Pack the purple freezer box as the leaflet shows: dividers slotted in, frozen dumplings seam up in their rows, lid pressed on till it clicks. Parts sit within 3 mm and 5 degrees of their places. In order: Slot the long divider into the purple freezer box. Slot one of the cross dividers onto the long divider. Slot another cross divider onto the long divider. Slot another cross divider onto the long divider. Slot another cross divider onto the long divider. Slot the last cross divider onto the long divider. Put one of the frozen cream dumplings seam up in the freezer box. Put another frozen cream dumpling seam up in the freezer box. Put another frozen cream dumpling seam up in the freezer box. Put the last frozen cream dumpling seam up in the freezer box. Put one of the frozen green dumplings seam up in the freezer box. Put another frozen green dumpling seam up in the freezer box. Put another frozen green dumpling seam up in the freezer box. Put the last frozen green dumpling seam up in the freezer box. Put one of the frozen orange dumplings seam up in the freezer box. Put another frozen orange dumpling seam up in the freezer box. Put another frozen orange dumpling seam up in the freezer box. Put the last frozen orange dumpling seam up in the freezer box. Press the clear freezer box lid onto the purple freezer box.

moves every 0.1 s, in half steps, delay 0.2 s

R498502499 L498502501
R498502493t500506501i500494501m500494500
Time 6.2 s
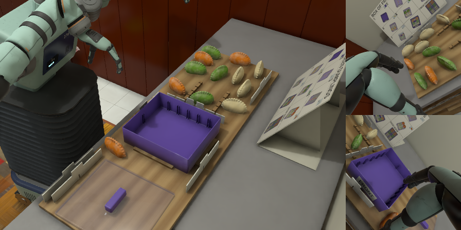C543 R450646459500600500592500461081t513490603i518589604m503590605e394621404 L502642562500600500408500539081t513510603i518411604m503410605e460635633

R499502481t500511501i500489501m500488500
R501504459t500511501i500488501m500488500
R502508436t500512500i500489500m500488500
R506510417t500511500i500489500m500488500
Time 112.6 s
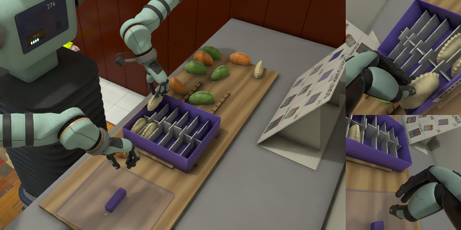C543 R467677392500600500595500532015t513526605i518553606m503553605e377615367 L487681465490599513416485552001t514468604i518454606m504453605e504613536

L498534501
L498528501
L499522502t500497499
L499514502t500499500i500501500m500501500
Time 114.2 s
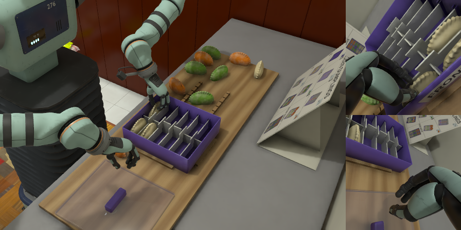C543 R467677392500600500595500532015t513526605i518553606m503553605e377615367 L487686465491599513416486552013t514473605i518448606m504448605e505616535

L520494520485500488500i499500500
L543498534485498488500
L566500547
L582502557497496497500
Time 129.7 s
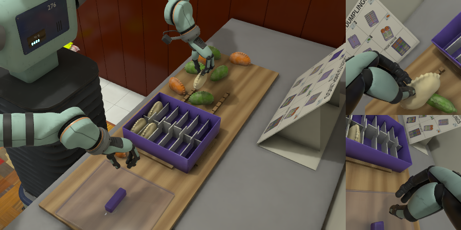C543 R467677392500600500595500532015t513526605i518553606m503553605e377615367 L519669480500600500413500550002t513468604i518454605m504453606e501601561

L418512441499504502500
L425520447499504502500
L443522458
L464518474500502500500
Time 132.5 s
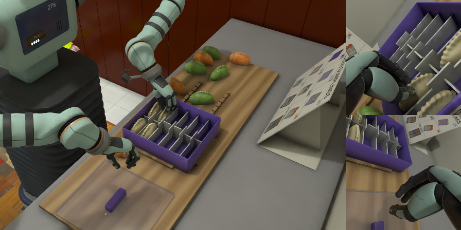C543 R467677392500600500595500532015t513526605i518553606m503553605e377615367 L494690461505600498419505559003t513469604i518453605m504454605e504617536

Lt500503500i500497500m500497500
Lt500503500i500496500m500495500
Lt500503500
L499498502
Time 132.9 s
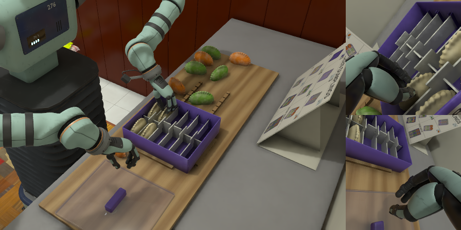C543 R467677392500600500595500532015t513526605i518553606m503553605e377615367 L494691461505600498419505559008t513471604i518450605m504451605e504617536

L499488502499502502500
L503476505501504504500
L513464512503512505500
L526462519504522507500
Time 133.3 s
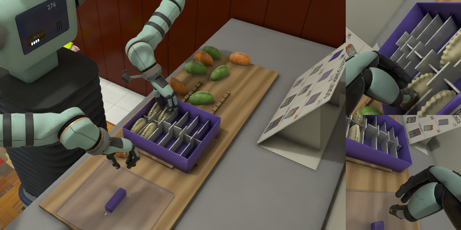C543 R467677392500600500595500532015t513526605i518553606m503553605e377615367 L494689461504600498420504559013t513473604i518448605m504447605e505615537

L534476528503530505500
L539490533501534502500
L541498534500534500500
L539500533500536500500
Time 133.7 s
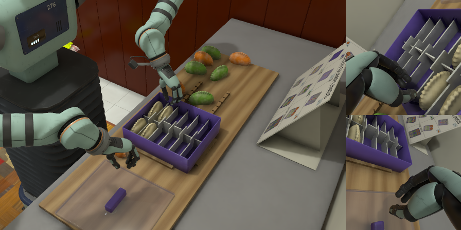C543 R467677392500600500595500532015t513526605i518553606m503553605e377615367 L502682466500600500434500575014t513473604i518448605m504447605e504608550

L539502533500536500500
L539502531500536500500
L539502533500536500500
L539502533499536502500
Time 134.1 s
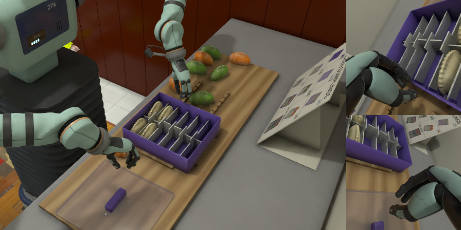C543 R467677392500600500595500532015t513526605i518553606m503553605e377615367 L509682472500600500454500589014t513473604i518448605m504447605e501605560

L539504533500534500500e496468501
L541504532501534498500e497488503
L540504529501534498500e497520518
L534504528500532500500e498536524
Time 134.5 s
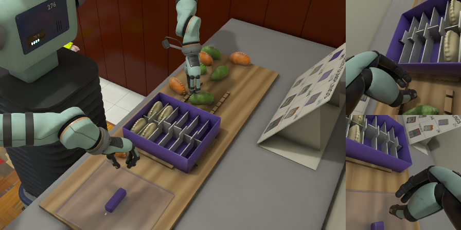C543 R467677392500600500595500532015t513526605i518553606m503553605e377615367 L519683479500600500478500598014t513473604i518448605m504447605e500600562

L523504523500526500500
L513504514500516500500
L505502505500508500500
hold
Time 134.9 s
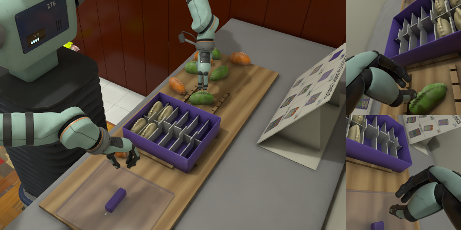C543 R467677393500600500595500532015t513526605i518553606m503553605e377615367 L526683485500600500500500600014t513473604i518448605m504447605e500606566

hold
hold
L498514501
L498528501
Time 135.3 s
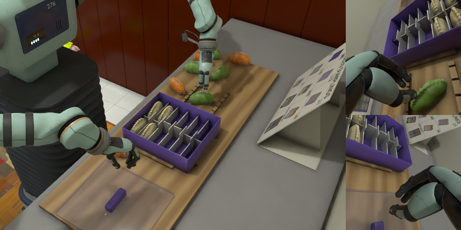C543 R467677392500600500595500532015t513526605i518553606m503553605e377614367 L526683485500600500501500600014t513473604i518448605m504447605e500607566

L499532502
L499530502t500498500i500502500m500503500
L498524501t500495500i500505500m500505500
L498518501m500505500
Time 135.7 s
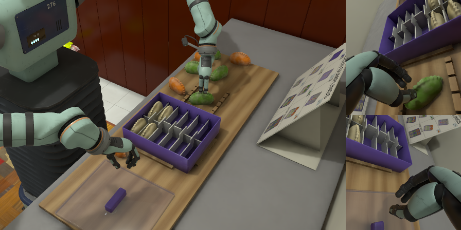C543 R467677392500600500595500532015t513526605i518553606m503553605e377615367 L526689485500600500501500600013t513473604i518448605m504448605e500610565

L498510499t500496500i500505500m500505500
Lt500496500i500505500m500505500
Lt500496500i500505500m500505500
Lt500499499i500501499m500501499
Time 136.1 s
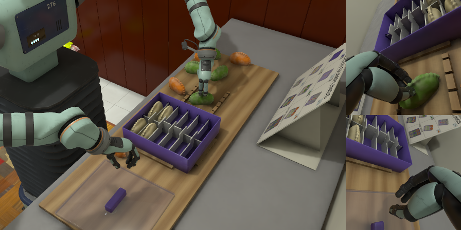C543 R467677392500600500595500532015t513526605i518553606m503553605e377614367 L526692485500600500501500600003t513469605i518454606m504453606e501612564

L497500503t500496498i499502498m500501498
L499490502
L500474500t500494498i500503499m500502499
L498448499t500495499m500503500
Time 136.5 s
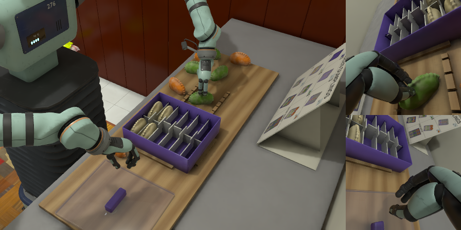C543 R467677392500600500595500532015t513526605i518553606m503553605e377615367 L526690485500600500501500600002t513468604i517454605m504454605e500611565

L494426498498496499500
Re502500499 L487422488498486499500e490442506
L478430475500476500500
L473452468502470501500
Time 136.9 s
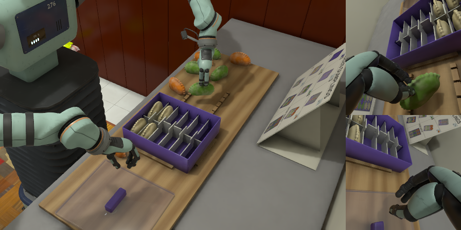C543 R467677392500600500595500532015t513526605i518553606m503553605e377614367 L525677484500600499496501600002t513468604i518454605m504454606e499602567

L470472463502466501500
L469488463499464502500
L466494464499464502500
L466498464500462500500
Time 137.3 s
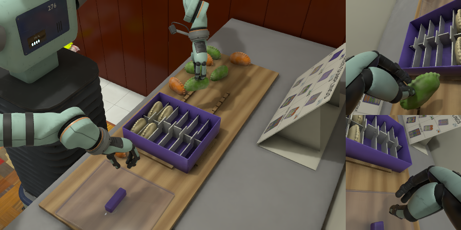C543 R467677392500600500595500532015t513526605i518553606m503553605e377614367 L519669476500600500472500596001t513468604i518454605m504454606e498591561

L469502463500462500500
L470504463500462500500
L469506463498462499500
L469510463498464499500
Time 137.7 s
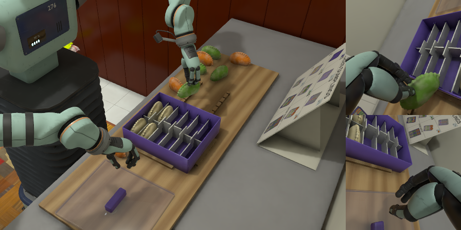C543 R467677392500600500595500532015t513526605i518553606m503553605e377615367 L512669468500600501446499584001t513468604i518454605m504454606e499589552

L468512465500464500500
L470514465500464500500e502502428
L471516468498466499500e498498429
L476514475499472498500e497502441
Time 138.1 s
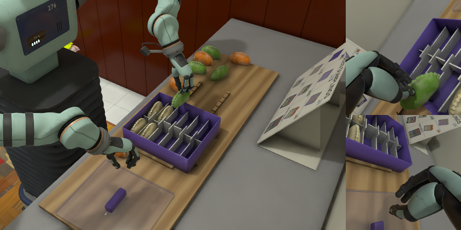C543 R467677392500600500595500532015t513526605i518553606m503553605e377614367 L505672459500600500423499564001t513468604i518454605m504454606e501590539

L484512483500482500500e497506458
L492506492500492500500
hold
L497502503
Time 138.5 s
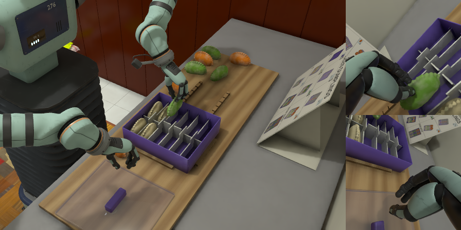C543 R467677392500600500595500532015t513526605i518553606m503553605e377614367 L502674455500600500416500555001t513468604i518454605m504454606e500591529

hold
L499502502
L500506500503502495500
L498512499508504492500
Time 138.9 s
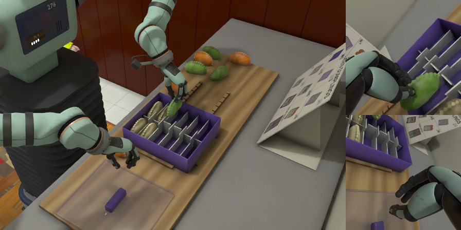C543 R467677392500600500595500532015t513526605i518553606m503553605e377614367 L502674455501600500416500555001t513468604i518454605m504454606e500591529

L498522499506502493500
L498532499
L499540502
L499544504
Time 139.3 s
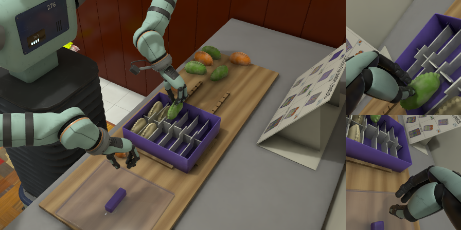C543 R467677392500600500595500532015t513526605i518553606m503553605e377614367 L502678455505600504417502556001t513468604i518454605m504454606e500594525

L499542502
L498536501
L498528501
L499520502t501496499
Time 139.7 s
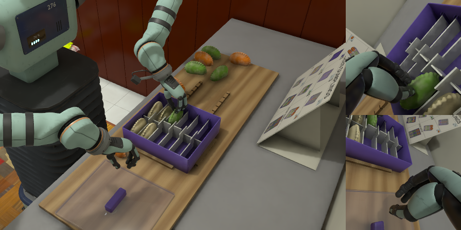C543 R467677392500600500595500532015t513526605i518553606m503553605e377614367 L502687455505600504417502556001t513468604i518454605m504454606e501600524

L499514502t500499500i500501500m500501500
L498510501t500501500i500499500m500499500
Lt500501500i500498500m500498500
Lt500502500i500498500m500497500
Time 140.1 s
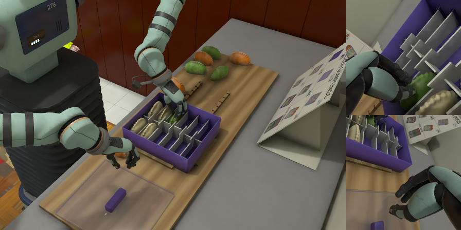C543 R467677392500600500595500532015t513526605i518553606m503553605e377614367 L503691455505600504417502556003t513469605i518454605m504454606e502603523

Lt500503500i500497500m500497500
Lt500505500i500495500m500494500
Lt500503500
hold
L499496502m500499499
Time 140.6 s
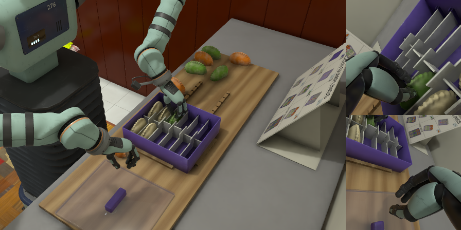C543 R467677392500600500595500532015t513526605i518553606m503553605e377614367 L502691455505600504417502556012t513473605i518449605m504448606e502603523

L499484504498500501500
L505472512497502505500e500474523
L518460527494504507500e503464552
L530462549494508507500e504470580
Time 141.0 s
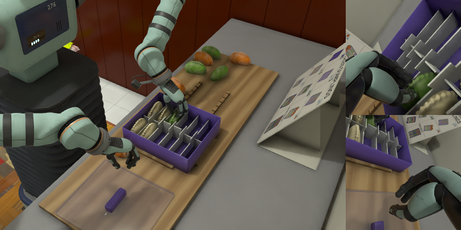C543 R467677392500600500595500532015t513526605i518553606m503553605e377614367 L503687456503600502417501556014t513474605i518448605m504447605e502600526

L545480574497512503500e501480598
L555496589499514502500e497490607
L558500594500514500500e489494605
L558502594500514500500e481490594
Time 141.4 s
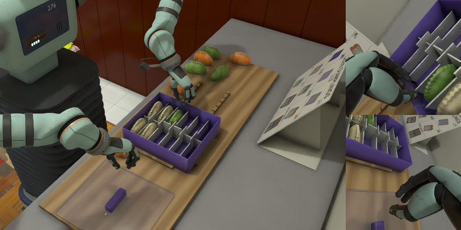C543 R467677392500600500595500532015t513526605i518553606m503553605e377614367 L512682470500600500422500563014t513474605i518447605m504447605e502596546

L558502594500514500500
L558502594502514501500
L558500594502516501500e471494569
L558502592500516500500e474502559
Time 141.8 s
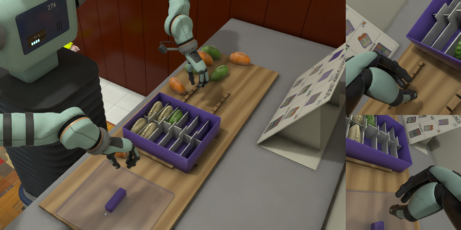C543 R467677392500600500595500532015t513526605i518553606m503553605e377614367 L524682489500600500429500570014t513474605i518447605m504447605e497594566

L556504592500514500500e475498549
L555504589501514498500e479504540
L553506582501514498500e481518540
L546506570502512499500
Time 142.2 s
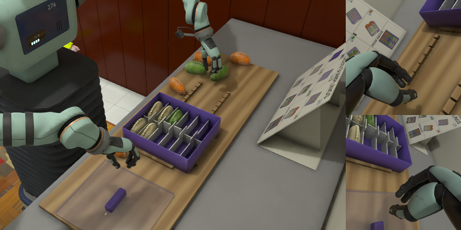C543 R467677392500600500595500532015t513526605i518553606m503553605e377614367 L538682511499600499438500579014t513474605i518447605m504447605e492594578

L530506549500510500500
L517502531
L505502514
hold
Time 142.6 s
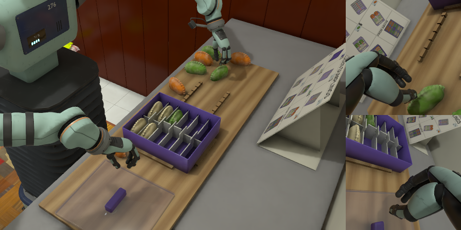C543 R467677392500600500595500532015t513526605i518553606m503553605e377614367 L546683522499600499443500582014t513474605i518447605m504447605e489600584

hold
hold
hold
hold
